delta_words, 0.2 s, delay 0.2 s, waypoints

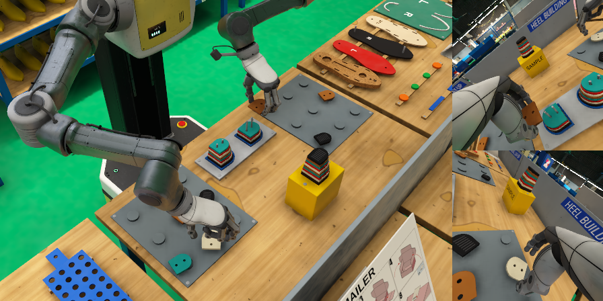R -36 981 629, 0 100 1, 100 0 -3, 63, tips 12 11 134, 26 90 136, 7 90 135, -11 44 71. L 96 924 1022, 0 100 0, -73 0 68, 44, tips 13 -19 134, 26 -78 135, 7 -79 135, -11 -46 60. Base. Camera 1837, 0 74 67, 100 0 0

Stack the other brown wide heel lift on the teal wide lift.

R left 1 down 3 near 1 tipaway 0 close 1t500500500i500500500m500500500r500500500 L away 1 tipaway 0 close 14t500479496i499510498m499512497r500500500 B500500500
